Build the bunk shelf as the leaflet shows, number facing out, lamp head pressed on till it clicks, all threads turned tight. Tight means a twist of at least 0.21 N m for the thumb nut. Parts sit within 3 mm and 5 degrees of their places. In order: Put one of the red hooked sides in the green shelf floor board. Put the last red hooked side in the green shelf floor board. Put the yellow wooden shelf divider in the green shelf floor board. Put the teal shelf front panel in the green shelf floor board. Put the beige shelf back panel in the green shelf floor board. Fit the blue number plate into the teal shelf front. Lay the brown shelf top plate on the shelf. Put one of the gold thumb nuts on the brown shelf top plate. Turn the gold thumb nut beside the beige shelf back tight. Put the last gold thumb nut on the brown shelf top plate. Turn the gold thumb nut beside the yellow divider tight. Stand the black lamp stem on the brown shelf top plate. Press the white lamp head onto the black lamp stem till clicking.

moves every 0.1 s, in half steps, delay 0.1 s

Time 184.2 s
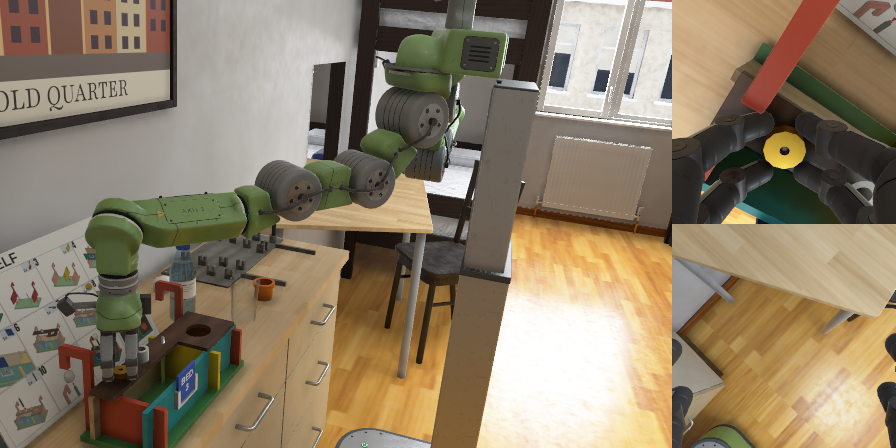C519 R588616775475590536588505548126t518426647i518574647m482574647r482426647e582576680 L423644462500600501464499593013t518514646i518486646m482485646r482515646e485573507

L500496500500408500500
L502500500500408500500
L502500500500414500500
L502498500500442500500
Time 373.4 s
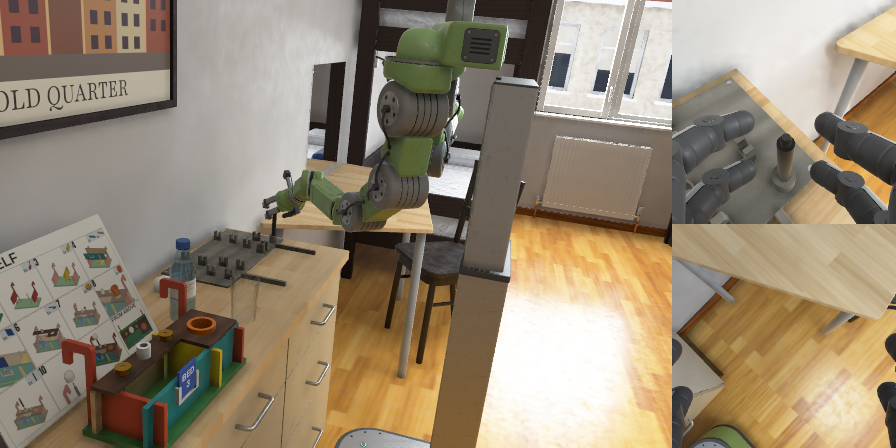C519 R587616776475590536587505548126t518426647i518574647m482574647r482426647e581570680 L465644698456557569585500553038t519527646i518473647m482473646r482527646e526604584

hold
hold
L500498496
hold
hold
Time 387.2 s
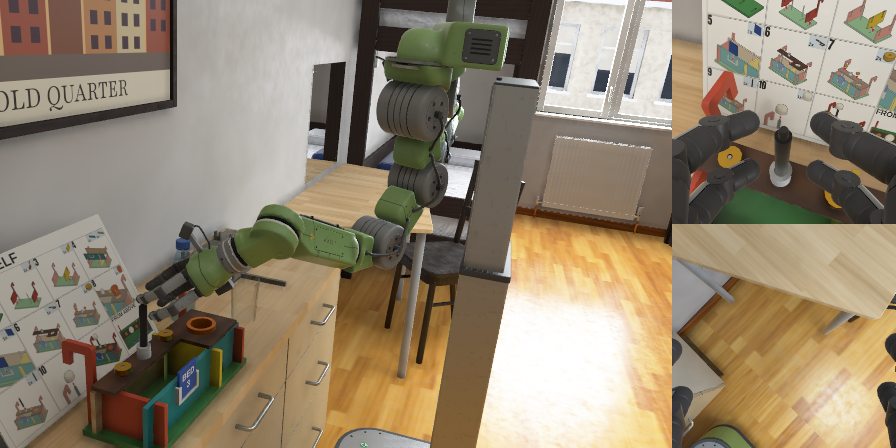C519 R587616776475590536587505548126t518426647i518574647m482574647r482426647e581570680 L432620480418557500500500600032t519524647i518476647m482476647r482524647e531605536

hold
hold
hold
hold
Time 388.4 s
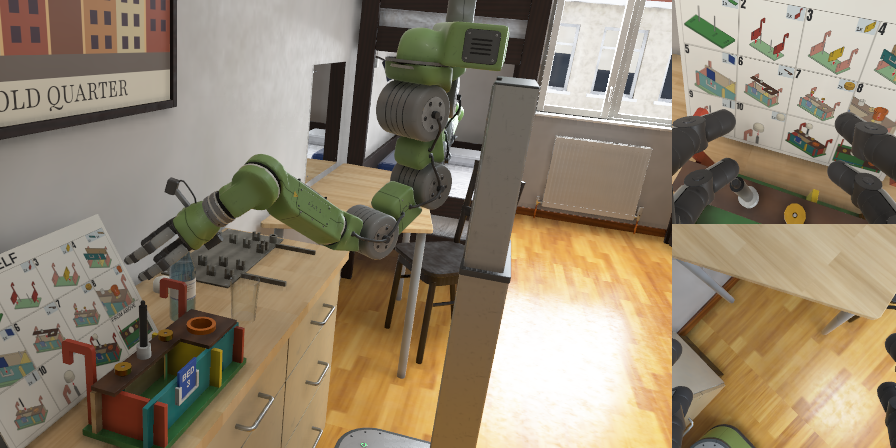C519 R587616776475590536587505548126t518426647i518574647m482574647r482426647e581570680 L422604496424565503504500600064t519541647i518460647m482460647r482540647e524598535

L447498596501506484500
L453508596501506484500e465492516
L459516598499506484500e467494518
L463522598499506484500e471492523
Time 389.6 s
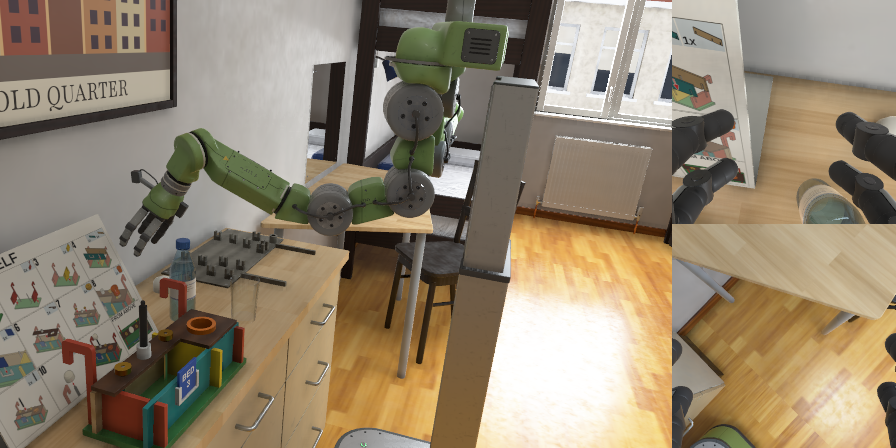C519 R586616776475590536587505548126t518426647i518574647m482574647r482426647e581570680 L402623557452587508516500599065t519541647i518460647m482460647r482540647e506593549

L492562588499508484500e468498532
L496566584497506486500
L500568582497506486500
L502570580499506486500
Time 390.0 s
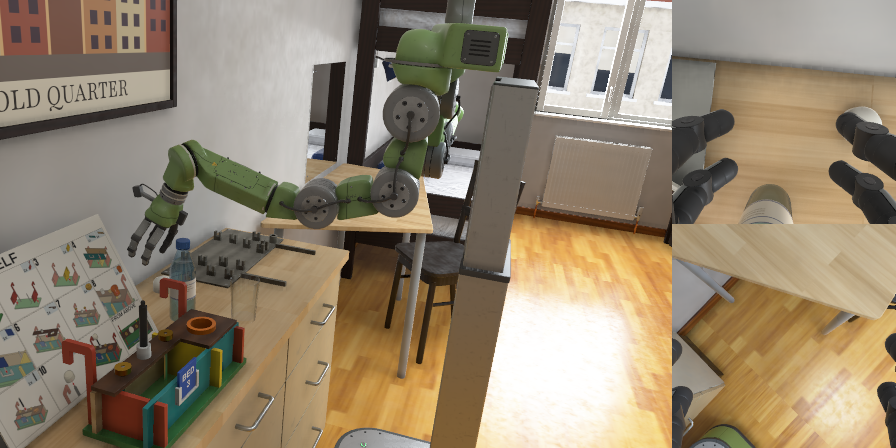C519 R587616776475590536587505548126t518426647i518574647m482574647r482426647e581571680 L400638576463592507521501598065t519541647i518460647m482460647r482540647e499593556

L502570578499506486500
L504570576497506486500
L504566572497506486500
L503554556498506490500
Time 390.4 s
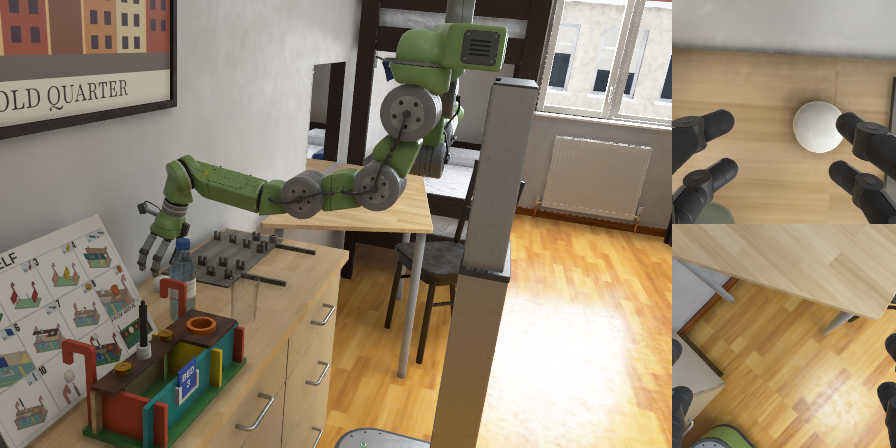C519 R587616776475590536587505548126t518426647i518574647m482574647r482426647e581571680 L401653593474596506525501597065t519541647i518460647m482460647r482540647e492591565

L502536540500504494500
L503516518500502496500
hold
R502498496 L502498496
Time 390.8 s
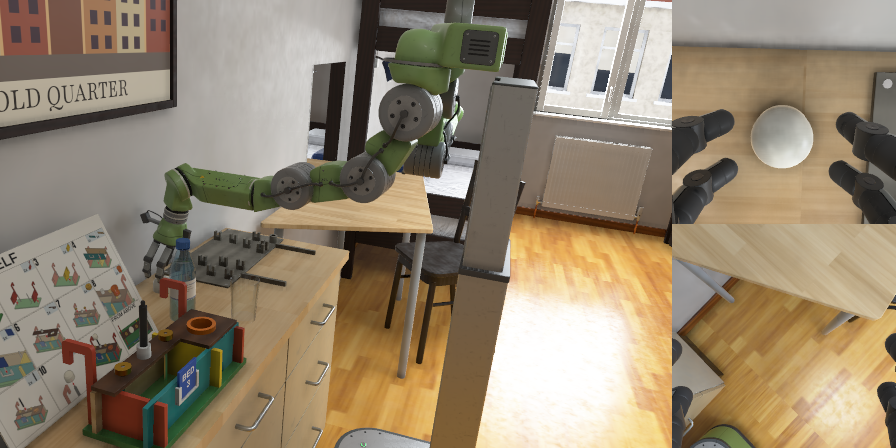C519 R587617776475590536587505548126t518426647i518574647m482574647r482426647e581570680 L401660601479598506527500596065t519541647i518460647m482460647r482540647e486588570

L502500496
L500502498
L500518498
L502536496
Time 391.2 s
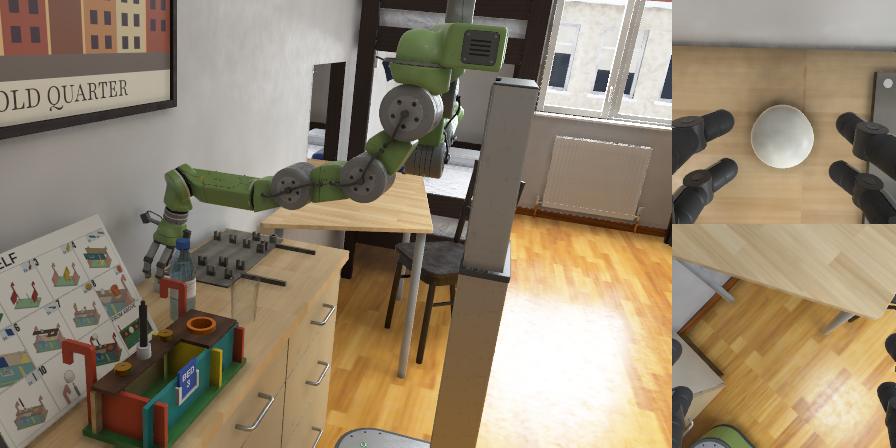C519 R587617776475590536587505548126t518426647i518574647m482574647r482426647e581571680 L401661600479598506528500596065t519541647i518460647m482460647r482540647e486588570

L502544494502498502500
L502538494
L502522496
hold
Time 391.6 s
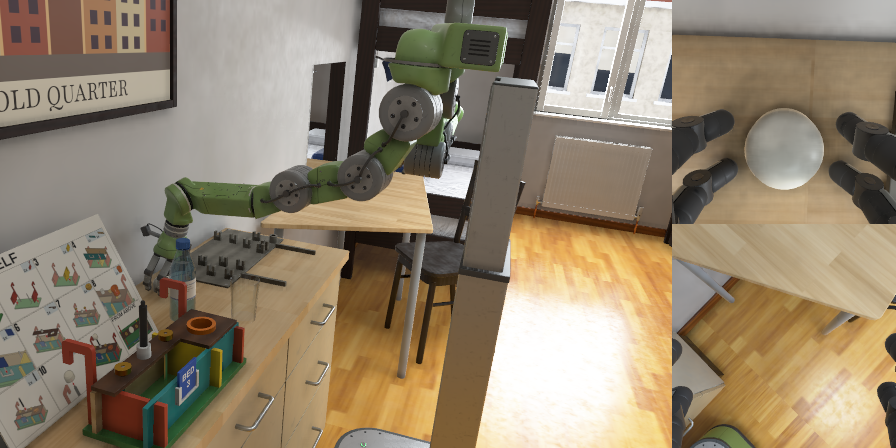C519 R587616776475590536587505548126t518426647i518574647m482574647r482426647e581571680 L401669600478597506527500596065t519541647i518460647m482460647r482540647e485589570

Lm500499500
hold
Lt500497500i500503500m500503500r500497500
Lt500492500i500508500m500509500r500492500
Lt500488500i500512500m500512500r500488500
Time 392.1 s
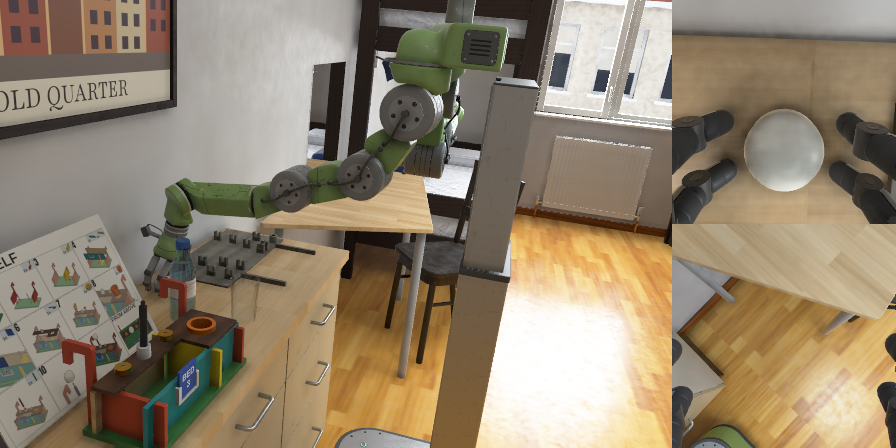C519 R587617776475590536587505548126t518426647i518574647m482574647r482426647e581571680 L401669600478597506527500596064t519540647i518460647m482460647r482540647e485589570

Lt500488500i500512500m500512500r500488500
Lt500487500i500512500m500512500r500488500
Lt500494500i500506500m500511500r500493500
Lt500495500i500506500m500505500r500494500
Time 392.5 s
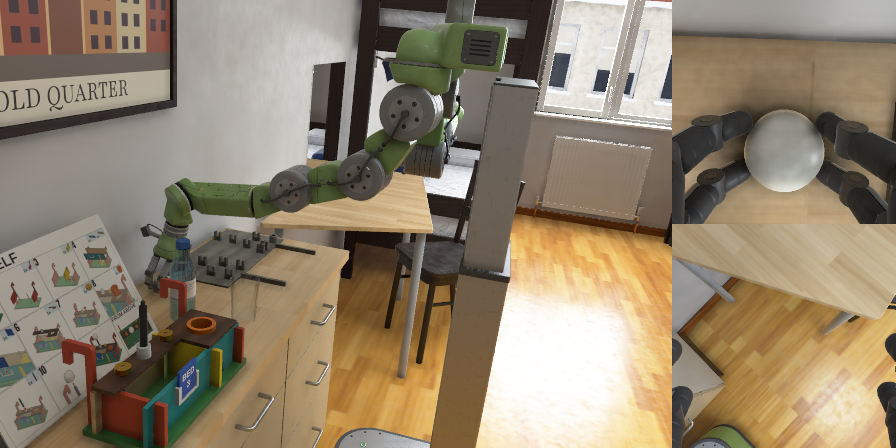C519 R587617776475590536587505548126t518426647i518574647m482574647r482426647e581571680 L401669600478597507527500596034t519524647i518474647m482472647r482528647e485589570

Lt500491497i500513496m500513496r500487496
Lt500475489i500534484m500534485r500465485
Lt500464480i500548470m500549471r500451470
Lt499468483i500544474m500545475r500454474
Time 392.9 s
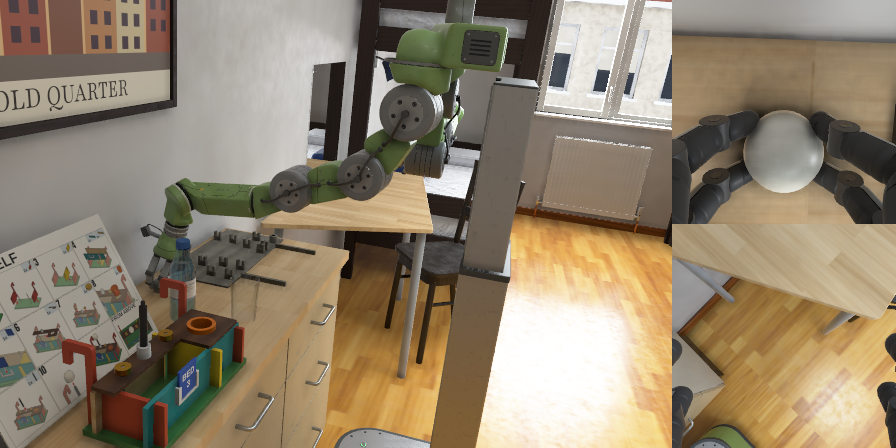C519 R587617776475590536587505548126t518426647i518574647m482574647r482426647e581571680 L401669600478597507527500596027t519521646i518478646m482475646r482525646e485589570

Lt499470484i500542476m500543476r500455475
hold
Li500543475m500544476r500455475
Lt499470484i500544474m500545475r500454474
L502496496
L502476490500498500500
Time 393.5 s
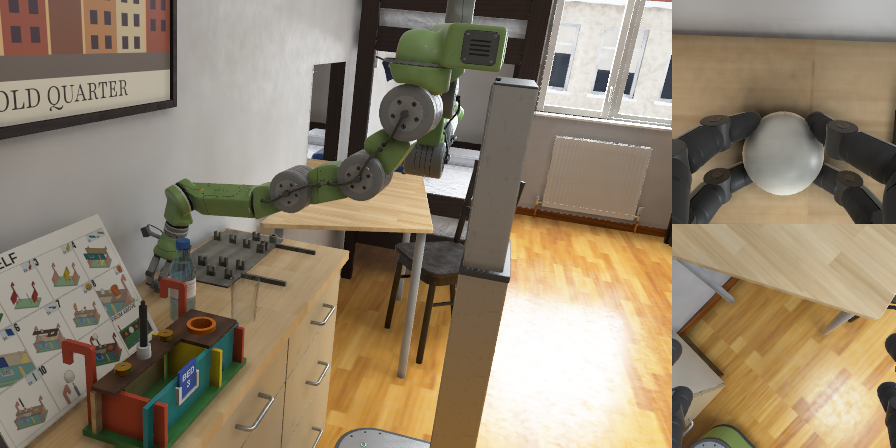C519 R587617776475590536587505548126t518426647i518574647m482574647r482426647e581571680 L401669600478597507527500596026t519520645i518478645m482475646r482525646e485589570

L499452478500494500500
L498434454500488500500
L499424432500482500500
L500420420500480500500
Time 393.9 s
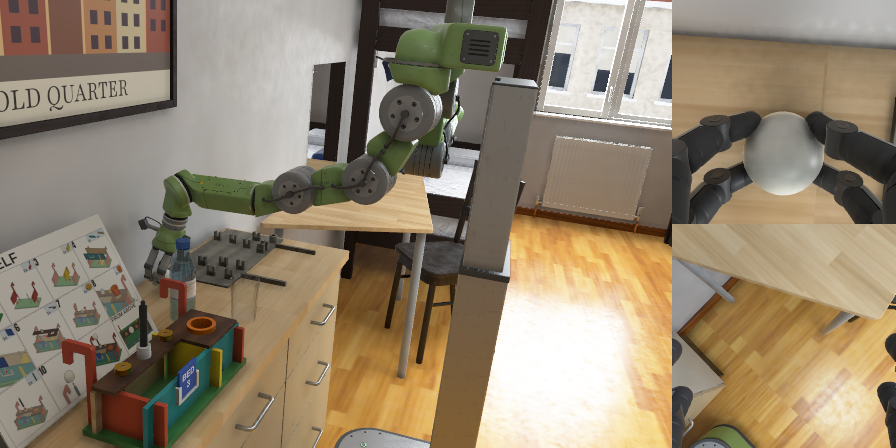C519 R587617776475590536587505548126t518426647i518574647m482574647r482426647e581571680 L401659593477597505521500598026t519520645i518478645m482475646r482525646e489589566

L500420416500480500500
Re500498500 L500422414500478498500e505490470
L500424414500478498500
L504426412500478500500
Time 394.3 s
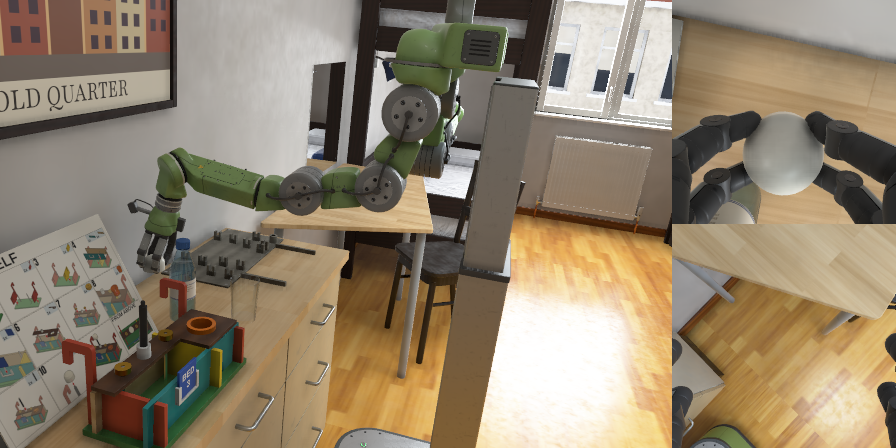C519 R587616776475590536587505548126t518426647i518574647m482574647r482426647e581570680 L401644578477597502507499600026t519520645i518478645m482475646r482525646e491587560

L510430408498478500500
L513432405498478498500
L517438405500478498500
L521442403500478498500
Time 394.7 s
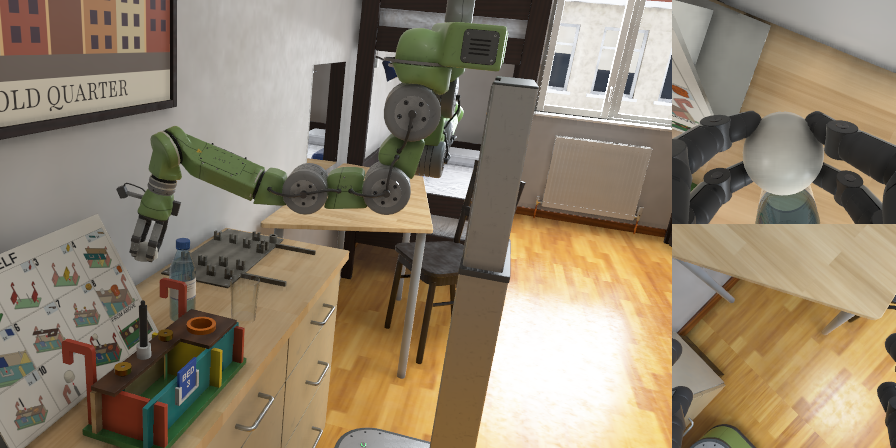C519 R587617776475590536587505548126t518426647i518574647m482574647r482426647e581570680 L403628557477597498489500599026t519520645i518478645m482475646r482525646e493583552

L523446401500478500500
L527450399500480500500
L531454397500480500500
L535460398498478498500
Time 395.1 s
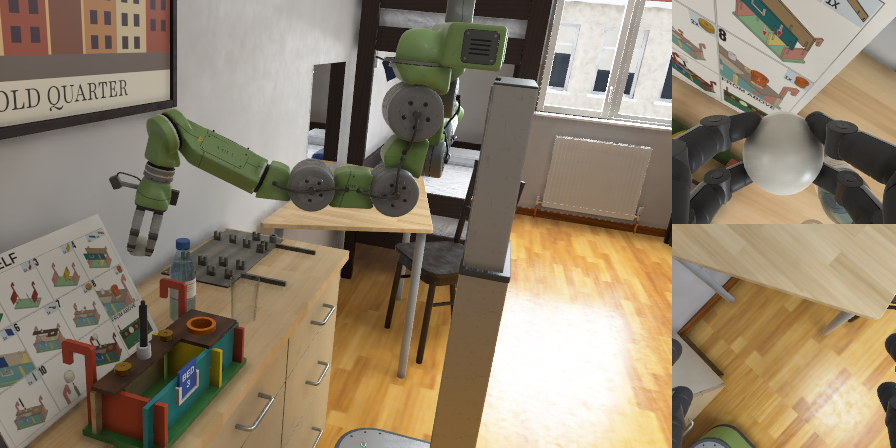C519 R587616776475590536587505548126t518426647i518574647m482574647r482426647e581570680 L408617536477597495474499597026t519520645i518478645m482475646r482525646e496579544

Re500498500 L539466398498478498500e512492467
L543474398500478500500
L549482398500478500500
L555492401500478498500
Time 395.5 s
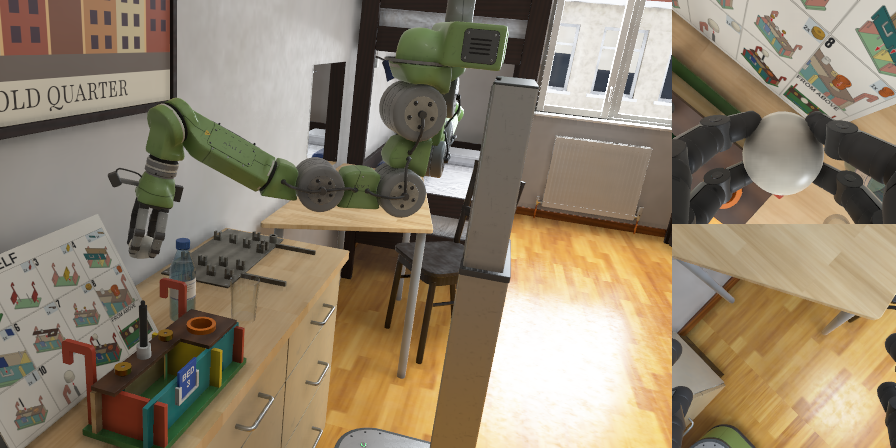C519 R587616776475590536587505548126t518426647i518574647m482574647r482426647e581570680 L415611517478597492461499592026t519520645i518478645m482475646r482525646e499578539

L557500403498480498500
L559506407498480500500
L558508415500480500500
L545514434500484500500
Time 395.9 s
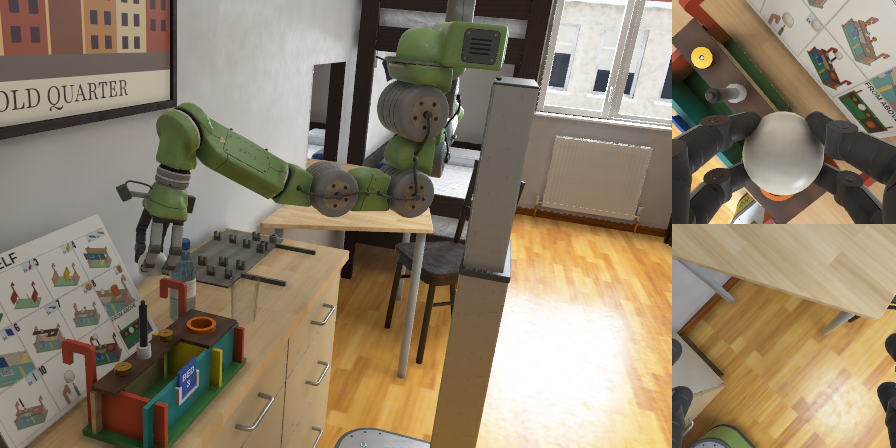C519 R587616776475590536587505548126t518426647i518574647m482574647r482426647e581570680 L428610493480597488445499584026t519520645i518478645m482475646r482525646e506578531

L528514457498490500500
L513510481
hold
L502500500
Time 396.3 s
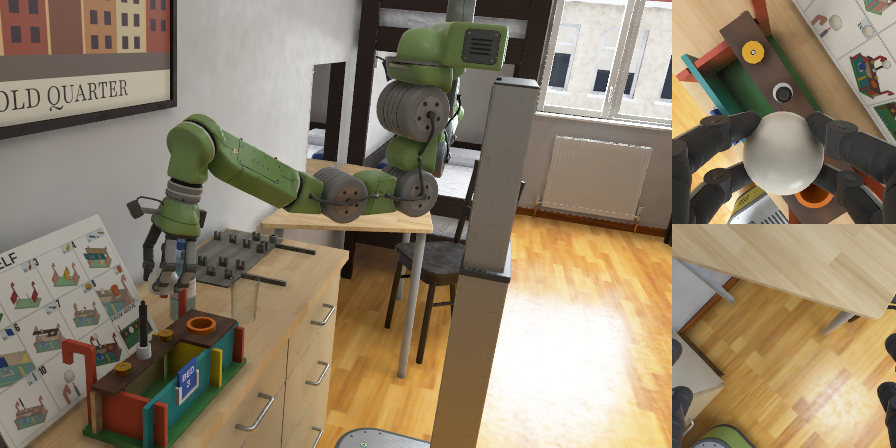C519 R587616776475590536587505548126t518426647i518574647m482574647r482426647e581570680 L434613486481597486440500580026t519520645i518478645m482475646r482525646e508580530

hold
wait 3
L502498500
hold
hold
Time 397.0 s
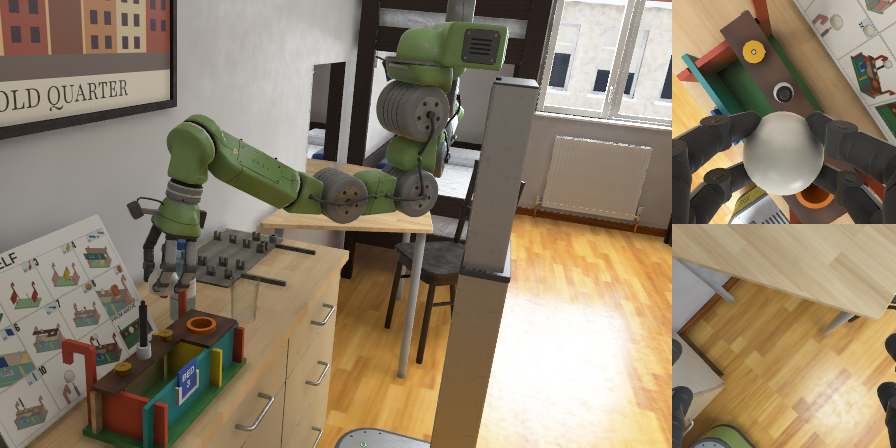C519 R587616776475590536587505548126t518426647i518574647m482574647r482426647e581570680 L434613486481597486440500580026t519520645i518478645m482475646r482525646e508580530

L502498498
hold
Re500498500 L496500494t499470485i501543475m501545474r501454474e490504494
L485502487
L477504481
L473504477502500500500
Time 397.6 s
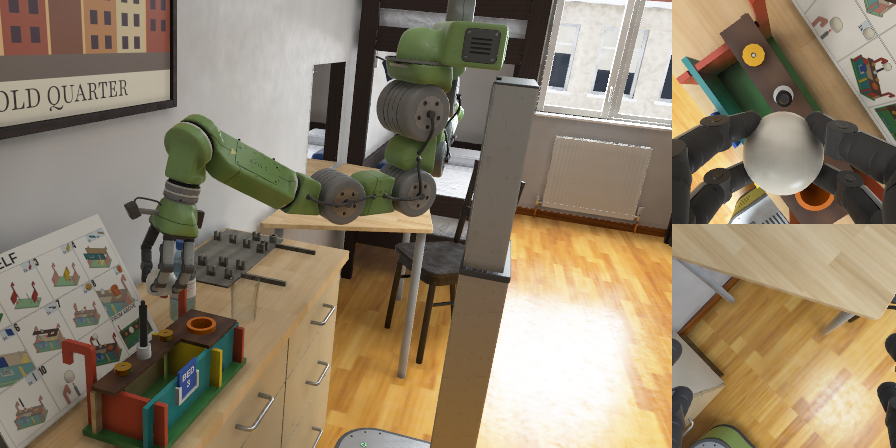C519 R587616776475590536587505548126t518426647i518574647m482574647r482426647e581570680 L431613484481597486440500580026t519520645i518478645m482475646r482525646e505580528

L475506479
L481508483500500500500
L491508488
L498504494i501543475m501545474r501455474
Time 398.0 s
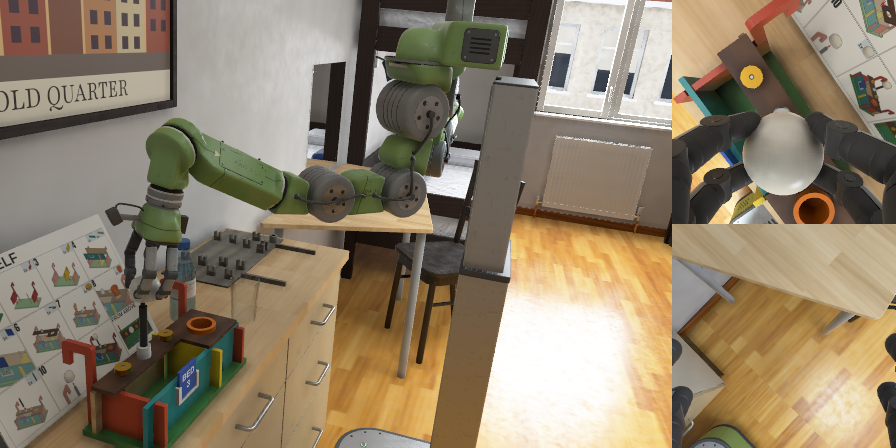C519 R586616776475590536587505548126t518426647i518574647m482574647r482426647e581570680 L426615480482598487440500580026t519520645i518478645m482475646r482525646e501578525

Li501543476m501545475r501455474
L502498500
hold
L502502500t499471485i501543475m501545474r501455474
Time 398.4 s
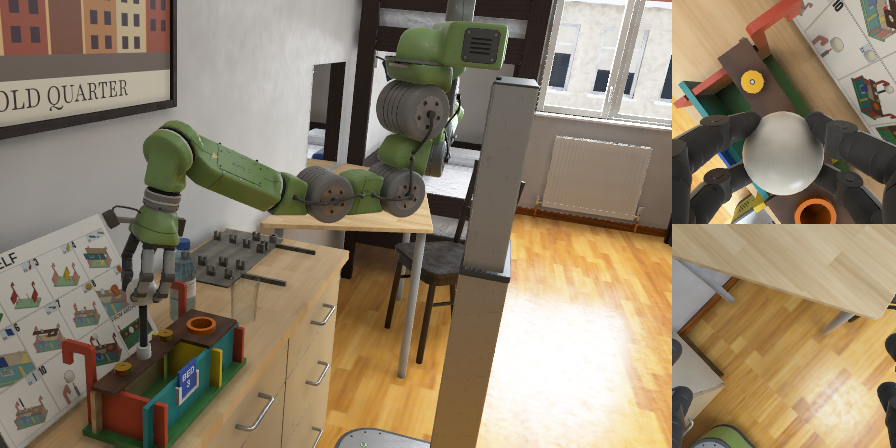C519 R587616776475590536587505548126t518426647i518574647m482574647r482426647e581570680 L426615480482597487440500580026t519520645i518478645m482475646r482525646e501578525

L502506502i501543475m501545474r501455474
L502510502498500502500i501543475m501545474r501455474
L502514500t499470485i501543475m501545474r501454474
L502516500i501544475m501545474r501454474
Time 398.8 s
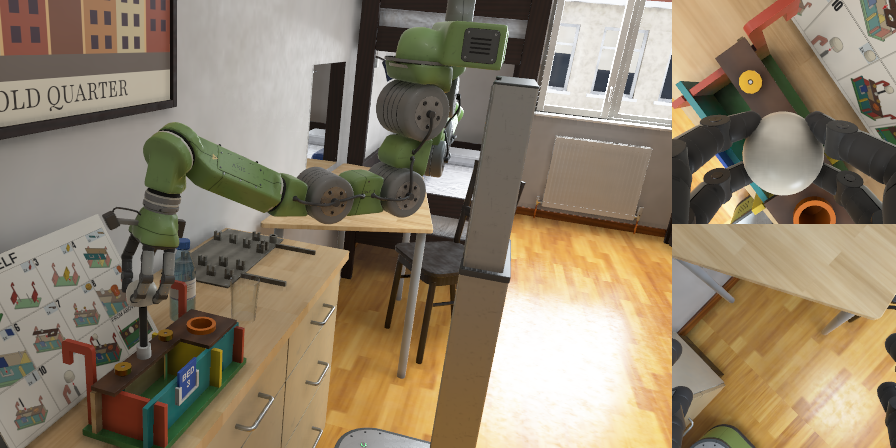C519 R586616776475590536587505548126t518426647i518574647m482574647r482426647e581570680 L426617480481597486440500580026t519520645i518478645m482475646r482525646e501580526

L502520500i501544475m501545474r501454474
L502524498i501544475m501545474r501454474
L502530498i501543475m501545474r501454474
L502532498i501543475m501545474r501454474
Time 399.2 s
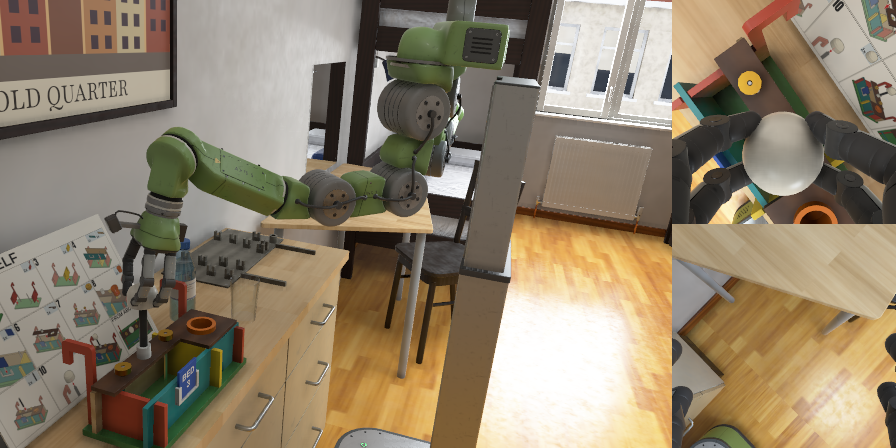C519 R587617776475590536587505548126t518426647i518574647m482574647r482426647e581570680 L426618480480597485440500580026t519520645i518478645m482476645r482525646e502581526

Lt499469484i500544474m500545475r500455475
hold
hold
L502512498
L502500498
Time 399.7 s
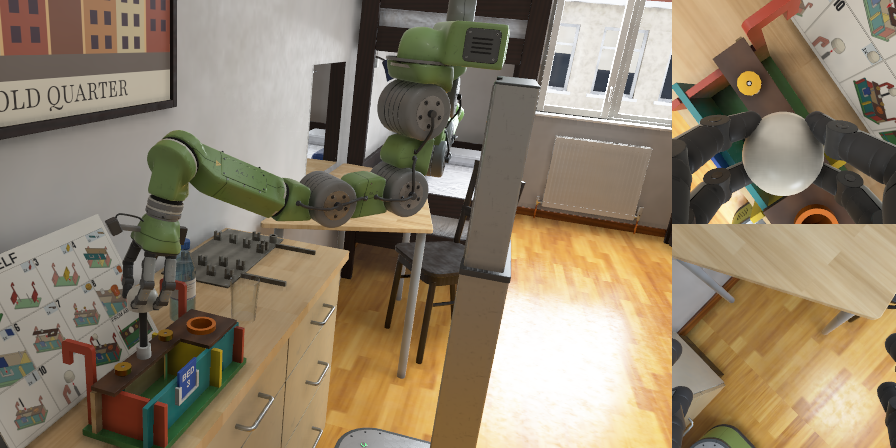C519 R587617776475590536587505548126t518426647i518574647m482574647r482426647e581570680 L426619480480597485440500580026t519520645i518478645m482476645r482525645e502581526

L500500498
L500500498
hold
hold
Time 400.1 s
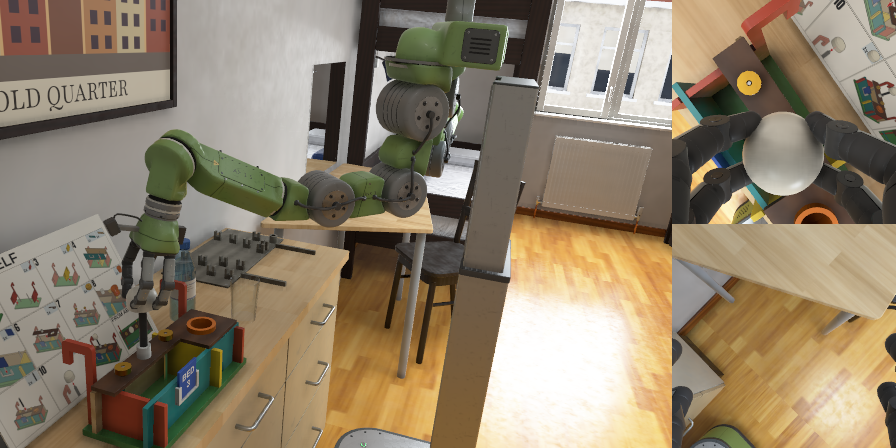C519 R586616776475590536587505548126t518426647i518574647m482574647r482426647e581570680 L426619480481597486440500580026t519520645i518478645m482476645r482525646e502581526

Lt500483493i500525490m500525490r500474490
Lt500501500i500501500m500501500r500499500
Li500499500m500499500r500501500
Lt500501500i500499500m500499500r500501500
Lt500501500i500499500m500499500r500501500
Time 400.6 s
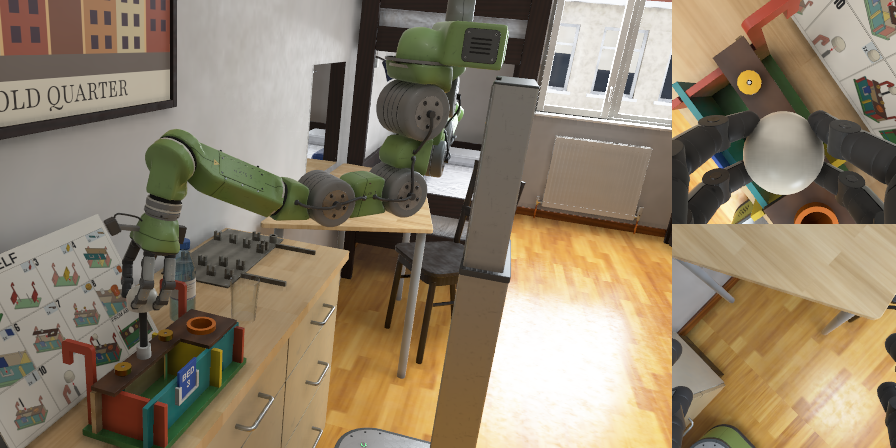C519 R587616776475590536587505548126t518426647i518574647m482574647r482426647e581570680 L426619480481597486440500580031t520523646i518476646m482473646r482527646e502581526

Lt500502500i500498500m500499500r500501500
Lt499511500i500491500m500492500r500508500
Lt499514500i500488500m500489500r500511500
Lt499509501i500491501m500492501r500508501
Li500496501m500498501r500502501
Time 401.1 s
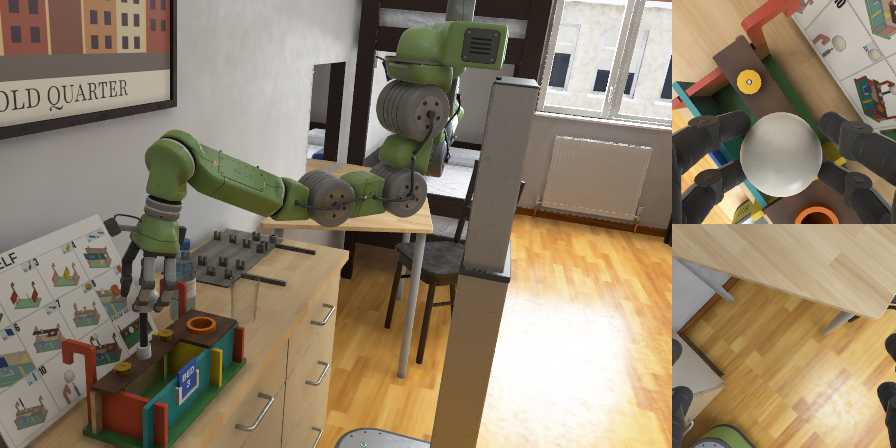C519 R586616776475590536587505548126t518426647i518574647m482574647r482426647e581570680 L426619480481597486440500580052t519534646i518467646m482465646r482535646e502581526

L504486500r500498500
L506464502t500499500i500501500m500502500
L516444507
L527432515
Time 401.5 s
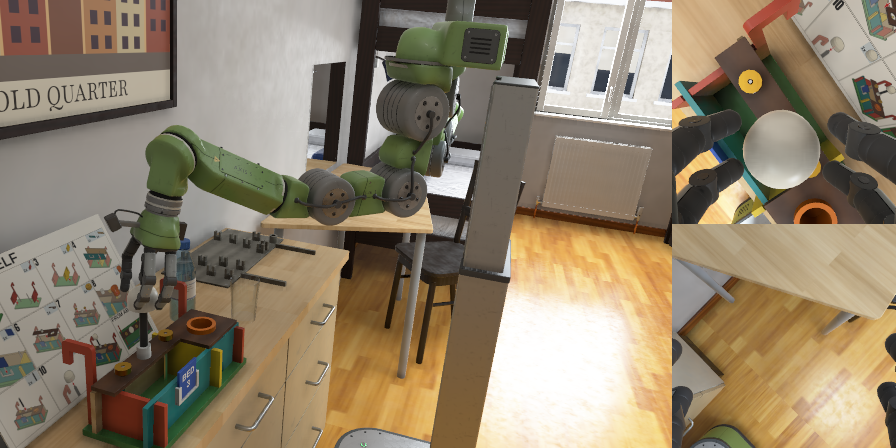C519 R586616776475590536587505548126t518426647i518574647m482574647r482426647e581570680 L426616481481597486440500580055t518535647i518464647m482464647r482535647e502579526

L547434526
L564446537e541490524
L566462537502500498500e543502524
L553474529e531504518
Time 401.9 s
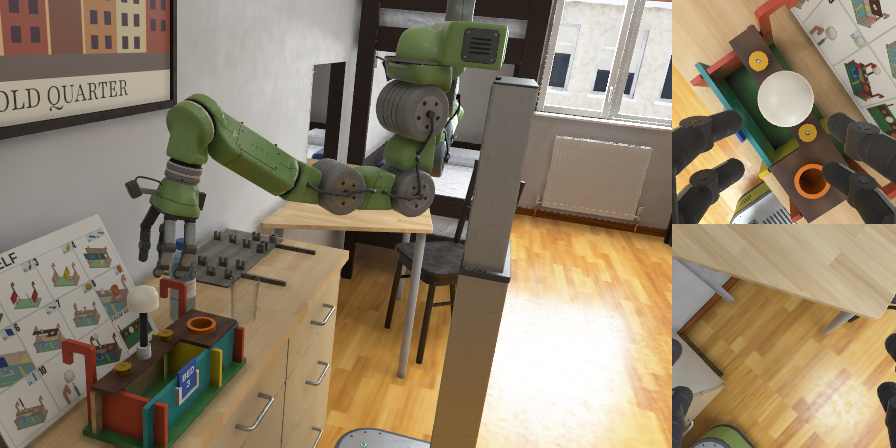C519 R587616776475590536587505548126t518426647i518574647m482574647r482426647e581570680 L437602487480597486440500580054t518535647i518465647m482465647r482535646e510576531

L531484516e518502509
L514494505e508500504
hold
L500502498
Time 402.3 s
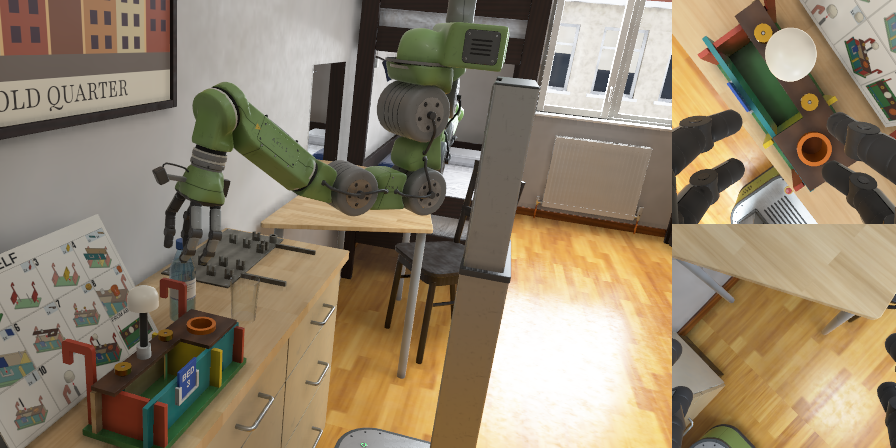C519 R587617776475590536587505548126t518426647i518574647m482574647r482426647e581570680 L443599490481597486440500580054t518535647i518465647m482465647r482535646e513576532

hold
hold
hold
hold
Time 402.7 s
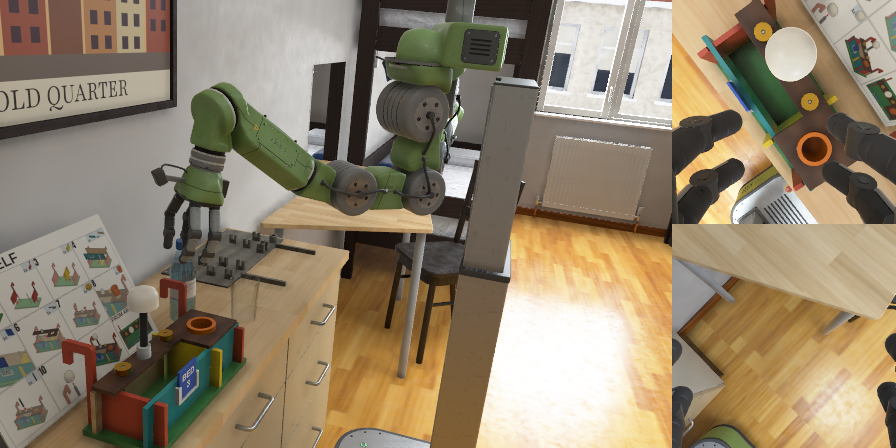C519 R587616776475590536587505548126t518426647i518574647m482574647r482426647e581570680 L442599490481597486440500580054t518535647i518465647m482465647r482535646e512576532

hold
hold
hold
hold
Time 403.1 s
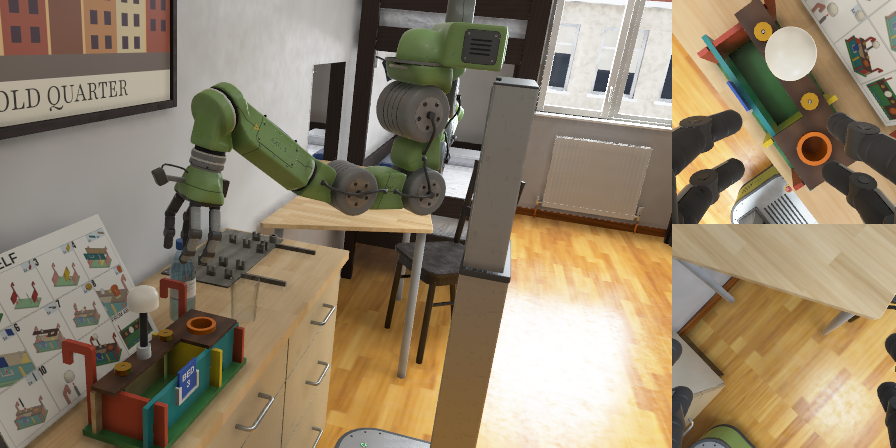C519 R587616776475590536587505548126t518426647i518574647m482574647r482426647e581570680 L442599490481597486440500580054t518535647i518465647m482465647r482535646e512576532

hold
hold
hold
hold
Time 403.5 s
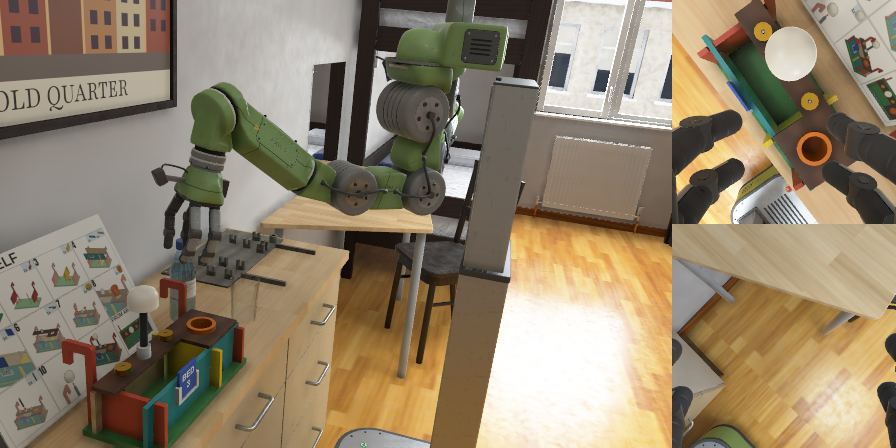C519 R587616776475590536587505548126t518426647i518574647m482574647r482426647e581570680 L442599490481597486440500580054t518535647i518465647m482465647r482535646e512576532

done
